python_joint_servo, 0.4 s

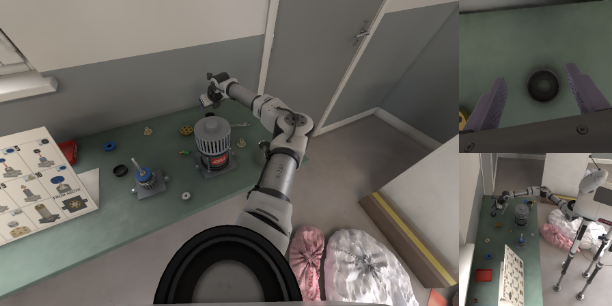R joints 33 90 -95 70 -91 50 4, 975 94 72, 47 32 -82, 56 -83 0, 68. Torso joints 610. Base. Camera 246 -1 596, 63 -1 -77, -2 -100 0
arm.servo_j([0.573, 1.564, -1.658, 1.219, -1.581, 0.878, 0.061])
arm.gripper.move(0.068)
torso.move(0.610)
base.move(0.000, 0.000, 0.000)

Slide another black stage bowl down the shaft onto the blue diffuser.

arm.servo_j([0.568, 1.533, -1.675, 1.201, -1.597, 0.852, 0.050])
